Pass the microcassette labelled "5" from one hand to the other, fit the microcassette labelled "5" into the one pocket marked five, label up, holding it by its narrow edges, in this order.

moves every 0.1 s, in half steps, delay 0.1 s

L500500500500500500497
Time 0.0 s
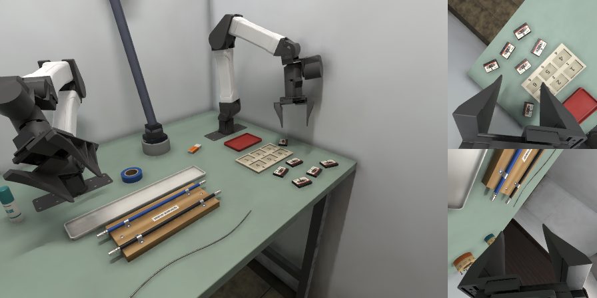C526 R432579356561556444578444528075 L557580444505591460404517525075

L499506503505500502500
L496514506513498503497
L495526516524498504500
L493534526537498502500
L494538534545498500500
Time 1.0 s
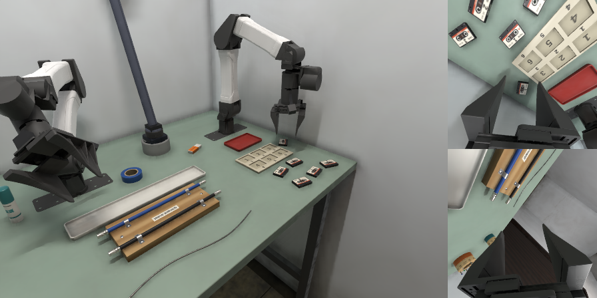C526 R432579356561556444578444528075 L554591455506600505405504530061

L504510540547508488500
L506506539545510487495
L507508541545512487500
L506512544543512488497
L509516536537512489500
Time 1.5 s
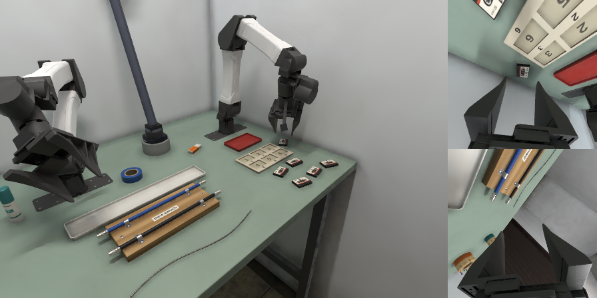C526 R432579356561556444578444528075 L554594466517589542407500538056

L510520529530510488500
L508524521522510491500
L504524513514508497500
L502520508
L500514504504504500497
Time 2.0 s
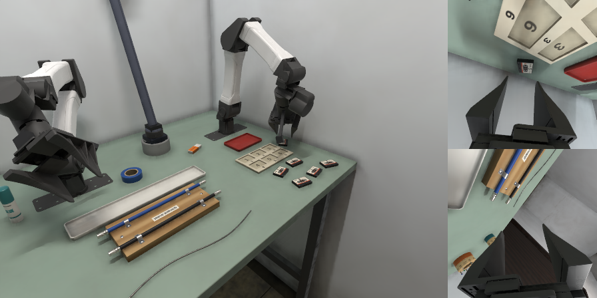C526 R432579356561556444578444528075 L556598471528577557411499545053

hold
hold
hold
L502518508504500500500
L503530512504498500500
L501538511
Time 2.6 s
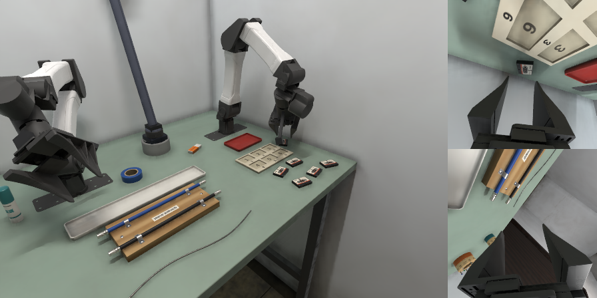C526 R432579356561556444578444528075 L556599472528577558411499545050

L503540510502498499500
L503538510
L502532508
L499524507
L499518507
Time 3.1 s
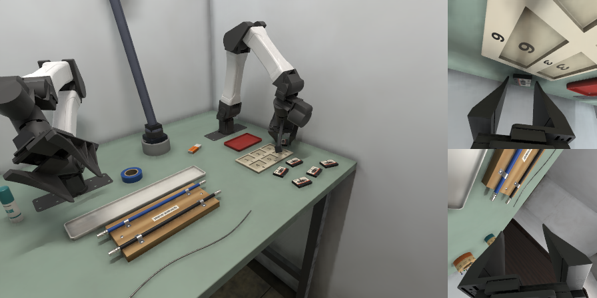C526 R432579356561556444578444528075 L556607473528577558410499544050

hold
L498516510504498500479
hold
hold
hold
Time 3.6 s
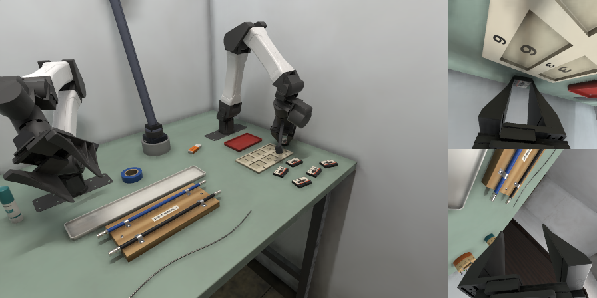C526 R432579356561556444578444528075 L557607473528576558410500544032

hold
L495516509504500503496
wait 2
R508490503495488504500 L496490495499502503505
R517478507492474511500 L497462481495510503500
R537458507480452519500 L494436456487530509500
R552442506468436525496 L492424428478554513500
R563436505461426526500 L483438419478570518500
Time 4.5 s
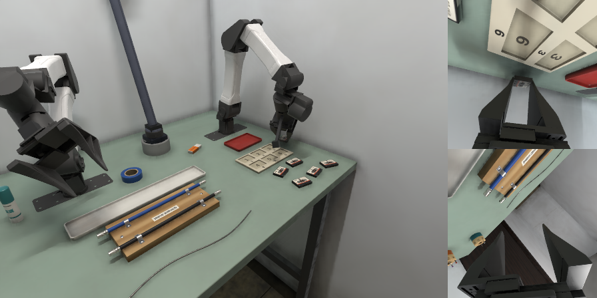C526 R436574357567557453574455550075 L555600468531580551417497556032

R565436506460426524495 L478460424479580517500
R572440507459426520500 L476472427482584513500
R580446510458424518500 L476474427482586509500
R588450517457424517500 L474476433486588503500
R595448520455424513500 L475478439487590497500
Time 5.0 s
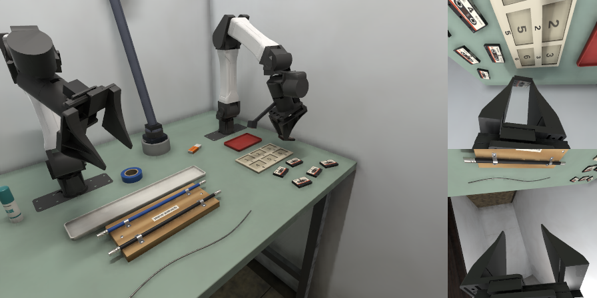C526 R454559358579558479530493595070 L551592450543589512472501596032

R599450525454426507500 L477476440489590492500
R601454529455426504496 L478476442490590485500
R603462538457428503500 L480476441489590478500
R604470545460430500500 L481474443489590474500
R601476555461434497500 L484472441491588469500
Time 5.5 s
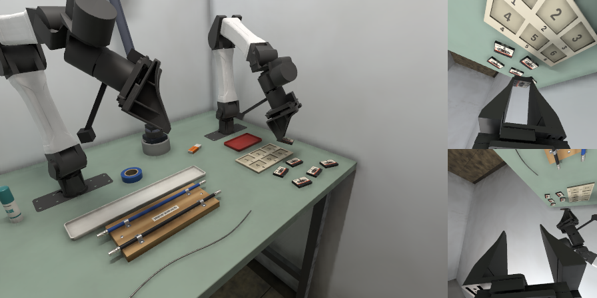C526 R479548364580559506470532590066 L546586436546584470546506588032

R595478562464436495500 L486468440490586462500
R594476574465438493500 L483462439488584457500
R591478580467442492497 L482456440487582451500
R583484584470446493500 L481448438487578446500
R578492582470452493500 L478444437484576441500
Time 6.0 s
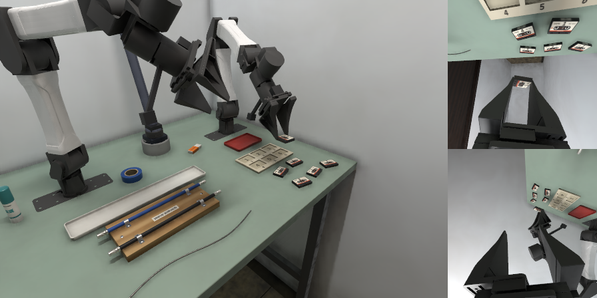C526 R502541380575559528436558550063 L543578422538565434592484537032

R573500580472458489500 L472438443483572437500
R568504580477462489497 L466434450482568435500
R556502568484472490500 L466436459480556441500
R543500552488482490500 L469446468482544451500
R530502539 L476460478487530464500
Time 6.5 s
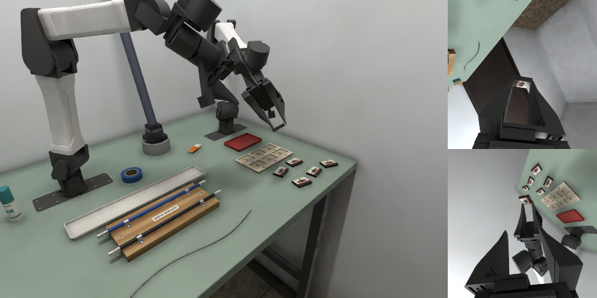C526 R516542399569560540430569517060 L537563410522538410579440493032

R524502526 L482472486491520478500
R518500514499500498500 L488484495494512487500
hold
hold
hold
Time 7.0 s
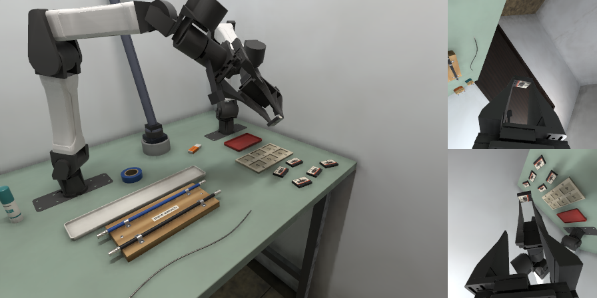C526 R519542403569559541431571514060 L535559407517532407570429488032

hold
R513518494501498502497
R522534489504496503500
R530548492507492501500
R534552492509492500496
R539550492509490500500
R542542495508490498500
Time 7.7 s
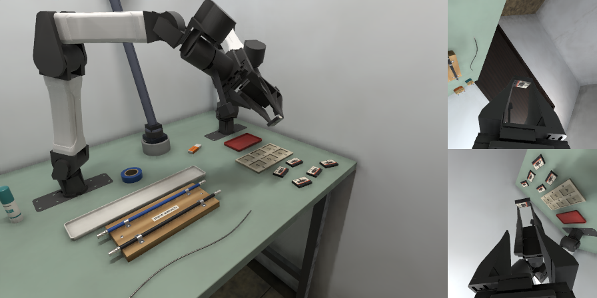C526 R523548402567558546430570514053 L535559407517532407570429488032

R539536494507490496500
R536528496507490496497
R532520498506492495500
R529514499
R522510500502496495500
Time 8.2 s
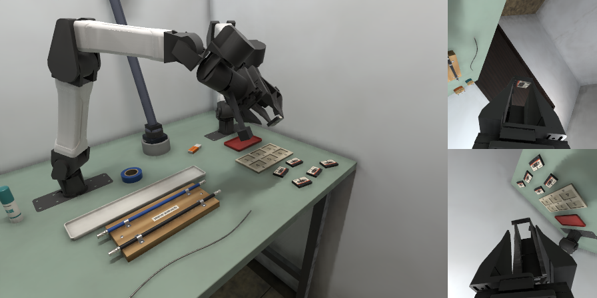C526 R530557401563556554428568513050 L535559407517532407570429488032

R517508498
R514508497
R513502498501498497497
R511498499501498497497
R510496497
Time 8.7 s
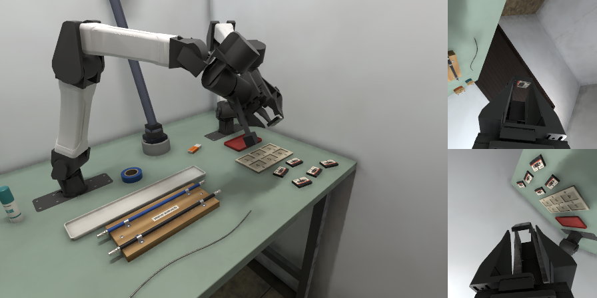C526 R532559402562555555428568513050 L535559407517532407570429488032

hold
hold
hold
R506502499501498497482
hold
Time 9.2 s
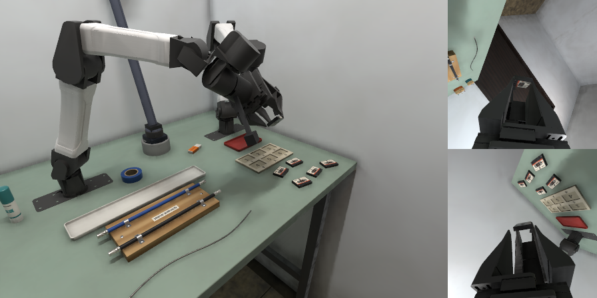C526 R532558401563555556429569513047 L535559407517532407570429488032

hold
R508502498
R508502498501498497496
hold
hold
L493496499497504499519
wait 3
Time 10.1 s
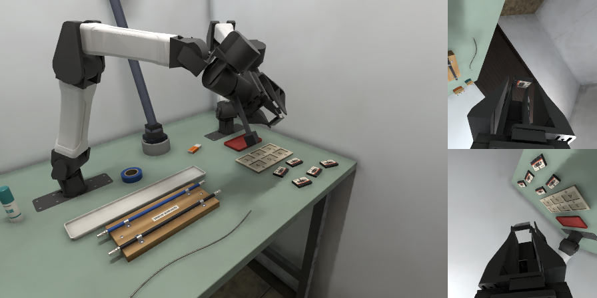C526 R532558401563555556428569513032 L535559407517532407569429489051

L497498508499504498500
L504498527502502499500
L518484551500498500500
L537458575497494499500
R509510509504502503505 L546434584496492497500
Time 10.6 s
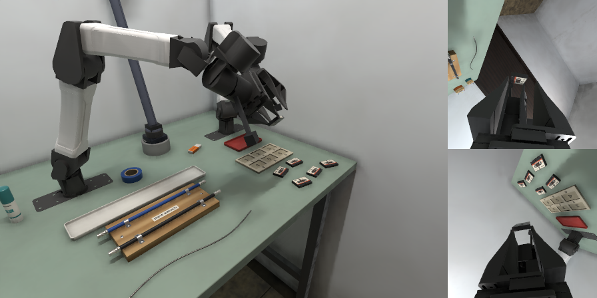C526 R532558401563555556428569513032 L538556413518531407569428490051

R512526525507508514500 L544416581496490497500
R520548541514518529500 L542400568494488496500
R528564566524530544500 L541392560492486493500
R526574581527538551500 L538404550493486495500
R522578585527540551500 L535424539496488497500
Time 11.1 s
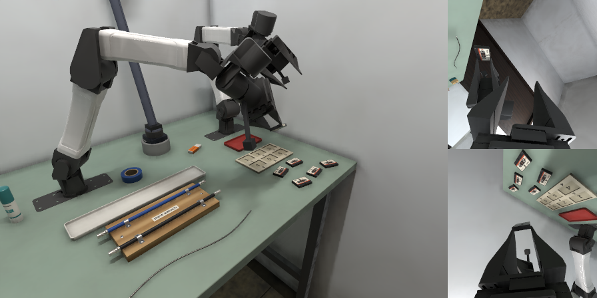C526 R536567411558561554419549532032 L550536431530527409568427501051

R513582585525540546500 L524446526500492500500
R508582590522540540500 L515462517500494500500
R505582587518538536500 L507476510
R505578578514534529500
R500578560511528523500
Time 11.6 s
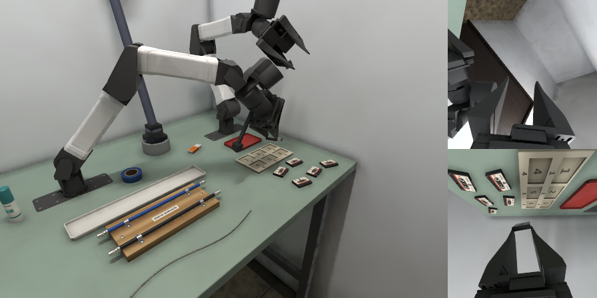C526 R538585432552571549425510565032 L555526436537526411567426506051

R494578543507520519500
R492558529503512512500
R494522514503506501500
R499502507
R496496502499502498500
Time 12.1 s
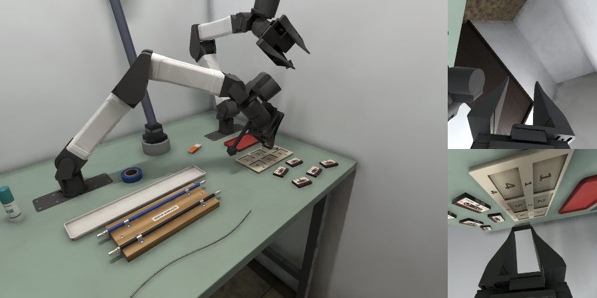C526 R537596440551572547432500574032 L555526436537526411567426507051

hold
hold
hold
hold
R501504497503502501509
R503526492507504505500
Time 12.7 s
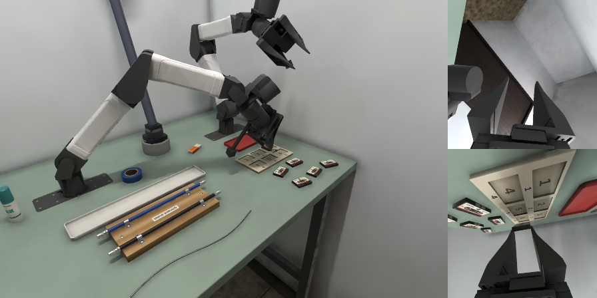C526 R536597439550573546432500574032 L555526436537526411567426507051

R504532498508502507500
R503538496507502505500
R502542495505504506500
R502542495504504509500
R498540496504502509500
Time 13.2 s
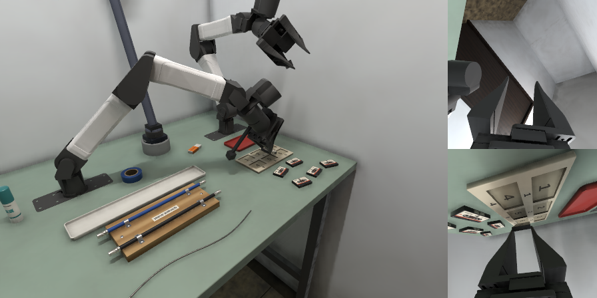C526 R536600439549572549434495575033 L555526436537526411567426507051

R499530498505502506500
R502520499504502505500
R499524498
R501526497503500505500
R500524496
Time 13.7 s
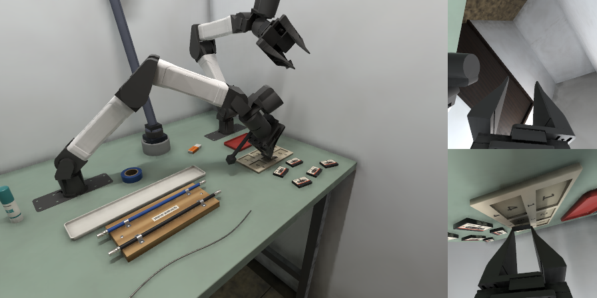C526 R536603438548573549435492575033 L555526436537526411567426507051

R500526496503502505500
R500526496503502505500
hold
hold
hold
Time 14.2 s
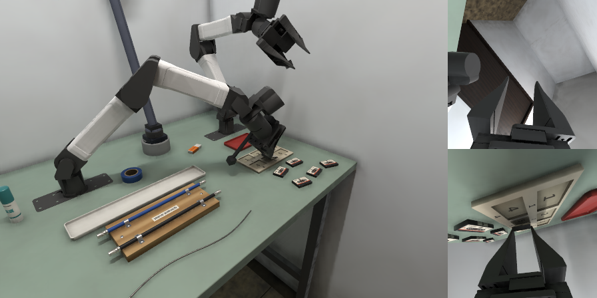C526 R537604438547572550435490575033 L555526436537525411567426507051

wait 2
R497528504495498503500
R495532509489494501500
R495536504487494500500
R494536505487494502500
R494540505488496503500
R491540504490496503500
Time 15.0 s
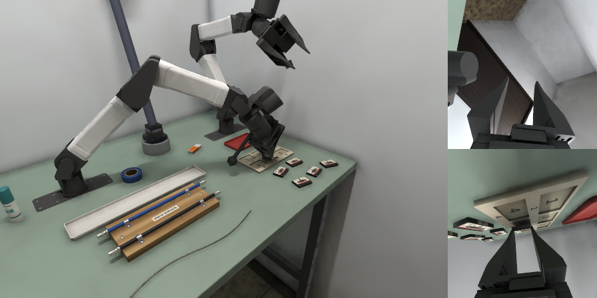C526 R537605439548574548432496574033 L555526436537525411567426507051

R493538504491496504500
R490540503491496504500
R492536502
hold
R490534503
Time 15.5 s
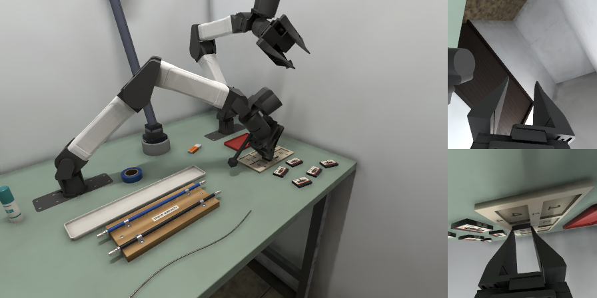C526 R537606439548575545431501572032 L555526436537525411567426507051

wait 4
R492530502495498507500
R494528501
R495530503493498508500
R495532503493498508500
R494534501493498508500
R491532500494500510500
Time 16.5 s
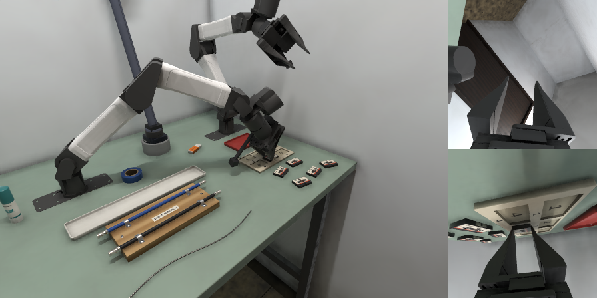C526 R537607439547576544430501572033 L555526436537525411567426507051

hold
hold
hold
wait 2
R493516499497500504505
R496500500500500500510
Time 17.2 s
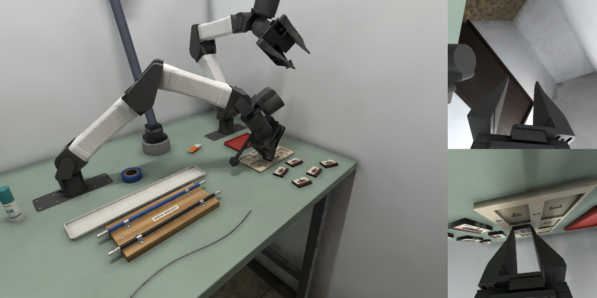C526 R538607440546577544430501572032 L555526436537525411567426507051

R498498501
R496498502500500500500
hold
R495494503
R496468502499500498500
R495438498500500496500
R488402488
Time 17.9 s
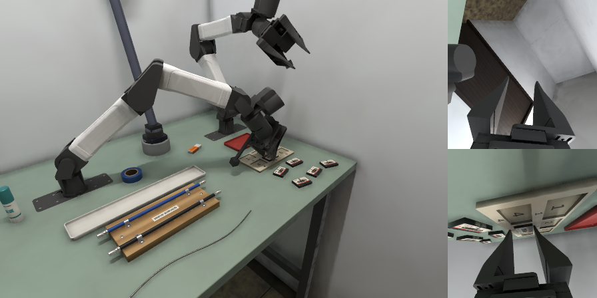C526 R538606440547577544430501572042 L555526436537525411567426507051

R477376480
R455376477502498495500
R438394473
R432426475
R441450480501500497500
